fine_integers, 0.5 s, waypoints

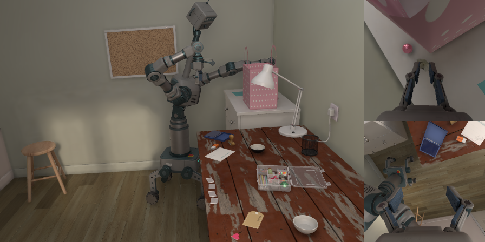R 284 -423 339, 0 0 -100, 0 -100 0, 96. L 721 223 145, 2 -42 -91, -94 31 -16, 22. Base. Camera 691 -2272 731, -26 91 -32, 96 26 -7
28403,-42305,33896,-31400,-4,35,9600,72136,22297,14486,16333,-23493,5314,2174,0,0,0

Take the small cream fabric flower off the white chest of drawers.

28492,-42032,33743,-31300,199,96,5600,71004,23258,15038,16885,-23101,5107,2159,-5,-9,0
